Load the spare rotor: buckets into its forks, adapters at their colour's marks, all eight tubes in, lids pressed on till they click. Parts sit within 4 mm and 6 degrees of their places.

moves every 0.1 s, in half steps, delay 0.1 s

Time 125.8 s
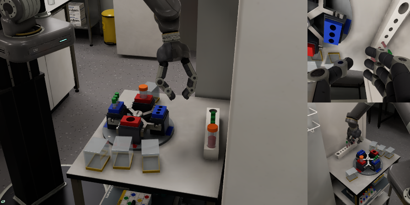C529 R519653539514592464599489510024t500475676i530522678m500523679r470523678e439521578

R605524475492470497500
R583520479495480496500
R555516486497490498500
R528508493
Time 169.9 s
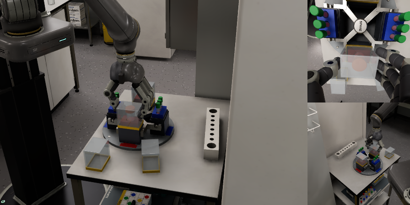C529 R474661532501600500597499476071t500452675i530546677m500547677r470546677e410518544

R500500500t500500501i500499500m500499500r500499500
R500498500t500499500i500501500m500501500r500501500
R500496500t500498500i500503500m500503500r500503500
R500492500t500497500i500504500m500504500r500504500
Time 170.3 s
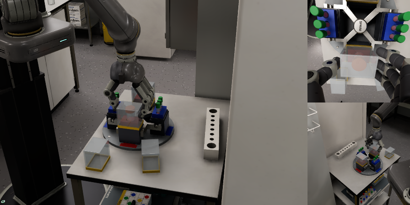C529 R475661532501600500597499476075t500450675i530547678m500548678r470548678e409518544

R500488500t500493500i500508500m500508500r500508500
R500478500t500486500i500512500m500511500r500511500
R498468499t500489500
R498468499t500494500i500506500m500505500
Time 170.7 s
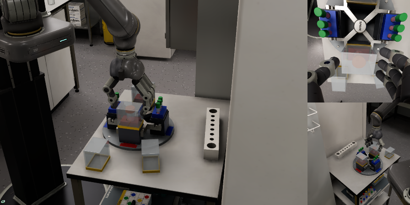C529 R475657532501600500597499476093t500441675i530557678m500557678r470557678e408516545

R499476502
R502486501
R500496500
hold
